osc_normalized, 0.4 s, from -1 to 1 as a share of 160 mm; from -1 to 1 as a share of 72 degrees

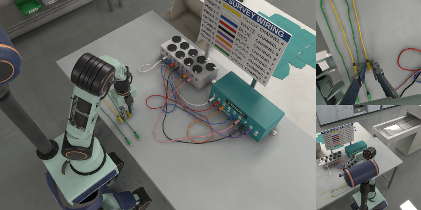R 299 112 21, 0 1 -100, 100 -4 0, 22. Base. Camera -9 -526 1134, 33 43 -84, 78 -63 -2

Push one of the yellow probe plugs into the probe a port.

[-0.001, 0.002, -0.006, 0.000, 0.003, 0.000, 0.99, 0.000, 0.000, 0.000]
